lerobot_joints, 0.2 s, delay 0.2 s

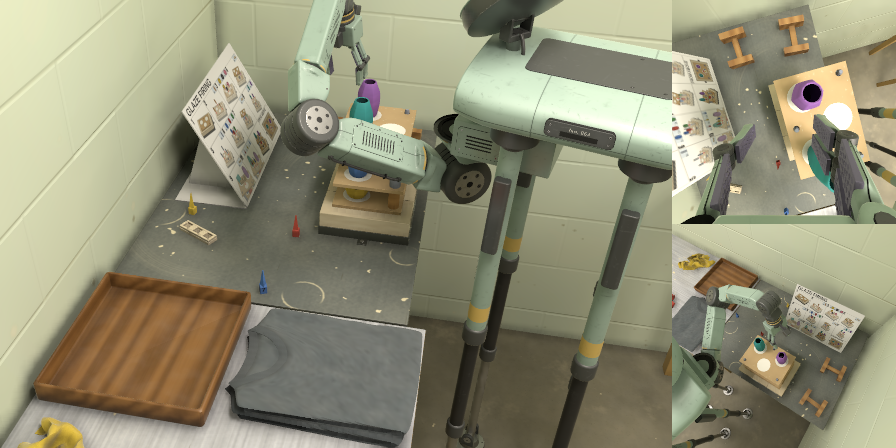R joints -43 109 49 106 53 107 10, 567 -142 359, -1 -24 -97, -100 2 1, 71. Torso joints 619. Base. Camera -119 1433 1158, 33 -74 -59, -91 -42 3
{"j1.pos": -42.7, "j2.pos": 109.0, "j3.pos": 49.0, "j4.pos": 105.8, "j5.pos": 52.6, "j6.pos": 107.1, "j7.pos": 9.9, "grip.pos": 59, "t1.pos": 619.3, "forward.pos": 0.0, "left.pos": 0.0, "turn_left.pos": 0.0}

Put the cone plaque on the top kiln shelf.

{"j1.pos": -54.0, "j2.pos": 109.6, "j3.pos": 58.1, "j4.pos": 103.5, "j5.pos": 59.1, "j6.pos": 104.3, "j7.pos": 7.0, "grip.pos": 59, "t1.pos": 619.4, "forward.pos": 0.0, "left.pos": 0.0, "turn_left.pos": 0.0}
